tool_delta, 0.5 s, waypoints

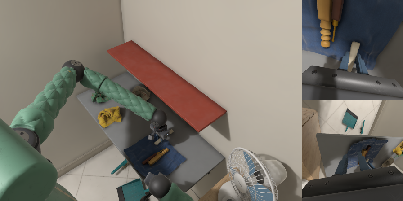R 24 1056 481, -5 87 48, -86 -29 42, 30. L 55 1146 782, 7 100 5, -68 1 73, 21. Base. Camera 1164, 0 72 69, 100 0 0

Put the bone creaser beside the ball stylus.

R500500500500500500501 L519492476500499501490 B500500500
